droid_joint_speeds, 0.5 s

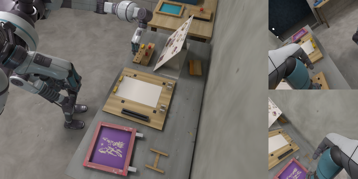R joints 32 79 48 120 90 -109 23, 442 -534 518, 0 0 -100, 100 0 0, 26, tips 22 26 153, 22 90 155, 9 54 93. L joints 79 38 -52 92 98 -86 -65, 684 107 97, -1 -5 -100, 33 94 -5, 29, tips 22 -23 153, 22 -92 155, 9 -54 93. Torso joints 461. Base. Camera 672 -872 997, 0 57 -82, 100 0 0

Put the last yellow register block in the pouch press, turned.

[0.00, 0.00, 0.00, 0.00, 0.00, 0.00, 0.00, 0.78, 0.000, 0.000, 0.000, 0.000, 0.000, 0.000, 0.000, 0.000, 0.000, 0.06, 0.08, 0.08, -0.39, 0.08, -0.20, -0.39, 0.75, 0.000, 0.000, 0.000, 0.000, 0.000, 0.000, 0.000, 0.000, 0.000, 0.000, 0.000, 0.000, 0.000]
